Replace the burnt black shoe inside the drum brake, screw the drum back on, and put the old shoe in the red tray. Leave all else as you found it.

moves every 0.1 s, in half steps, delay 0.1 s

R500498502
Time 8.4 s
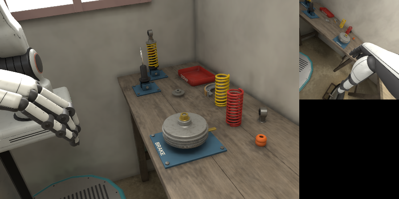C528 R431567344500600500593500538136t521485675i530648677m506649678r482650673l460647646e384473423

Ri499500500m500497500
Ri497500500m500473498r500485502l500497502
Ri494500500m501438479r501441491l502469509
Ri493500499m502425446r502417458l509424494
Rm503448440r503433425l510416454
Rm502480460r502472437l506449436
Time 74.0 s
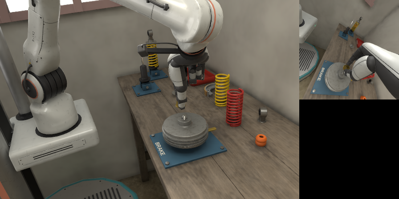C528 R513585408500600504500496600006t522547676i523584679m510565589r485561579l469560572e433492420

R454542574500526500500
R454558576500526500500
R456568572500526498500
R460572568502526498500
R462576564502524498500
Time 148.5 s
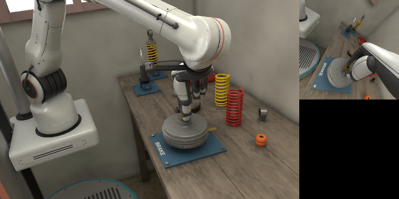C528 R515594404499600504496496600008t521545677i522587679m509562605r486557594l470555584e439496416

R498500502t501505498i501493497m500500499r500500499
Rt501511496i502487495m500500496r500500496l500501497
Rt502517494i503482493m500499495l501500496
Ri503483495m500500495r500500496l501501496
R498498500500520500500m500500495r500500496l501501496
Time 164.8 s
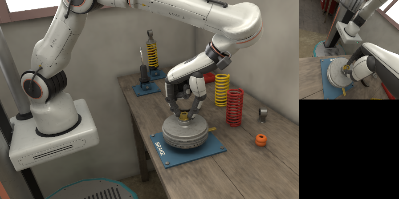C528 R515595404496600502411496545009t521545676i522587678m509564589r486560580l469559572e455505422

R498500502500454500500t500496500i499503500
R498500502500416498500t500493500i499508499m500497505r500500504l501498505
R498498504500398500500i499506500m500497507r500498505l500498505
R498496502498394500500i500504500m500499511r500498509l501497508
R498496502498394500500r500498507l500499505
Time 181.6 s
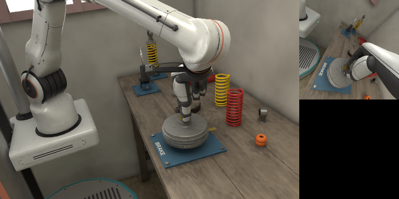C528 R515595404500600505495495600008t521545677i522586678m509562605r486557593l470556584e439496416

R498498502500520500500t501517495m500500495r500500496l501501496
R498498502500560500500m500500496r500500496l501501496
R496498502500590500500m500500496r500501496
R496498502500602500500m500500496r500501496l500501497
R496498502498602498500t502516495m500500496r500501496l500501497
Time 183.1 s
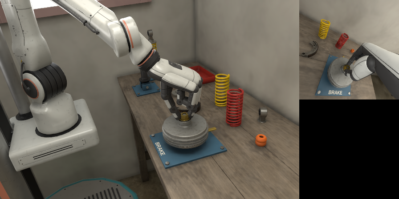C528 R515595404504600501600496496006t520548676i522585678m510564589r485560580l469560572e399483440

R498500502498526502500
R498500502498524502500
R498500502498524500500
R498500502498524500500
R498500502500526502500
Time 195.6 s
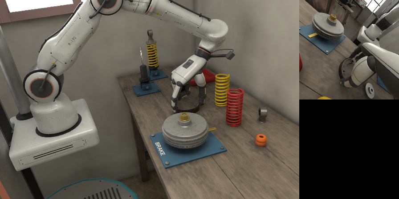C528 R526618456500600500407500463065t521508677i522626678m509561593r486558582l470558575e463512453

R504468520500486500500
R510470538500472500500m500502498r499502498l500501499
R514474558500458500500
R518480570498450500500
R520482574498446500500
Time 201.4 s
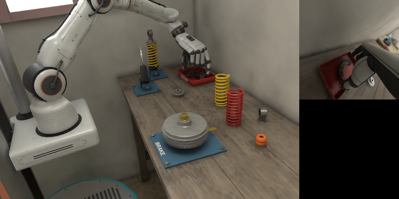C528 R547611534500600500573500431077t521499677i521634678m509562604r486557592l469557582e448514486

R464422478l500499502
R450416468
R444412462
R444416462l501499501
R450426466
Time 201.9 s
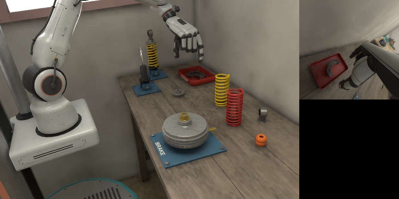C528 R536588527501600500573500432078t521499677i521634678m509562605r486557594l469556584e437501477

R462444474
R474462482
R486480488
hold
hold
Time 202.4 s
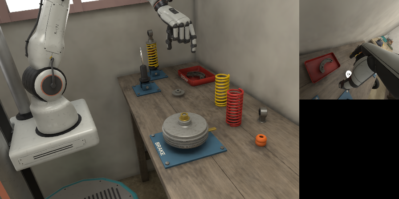C528 R528577522500600500573500432078t521499677i521634678m509562605r486557594l470555585e428493469

hold
R498498498
hold
hold
hold
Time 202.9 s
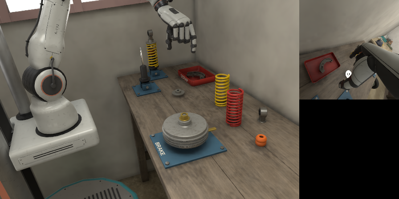C528 R528578522500600500573500431078t521499677i521634678m509562605r486557594l470555585e429494469

hold
hold
hold
hold
hold
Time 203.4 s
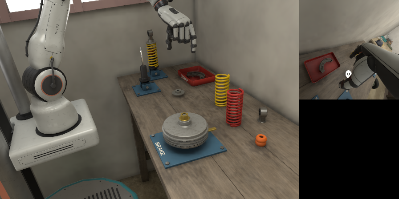C528 R528578522500600500573500431078t521499677i521634678m509562605r486557594l470555585e429494469

done
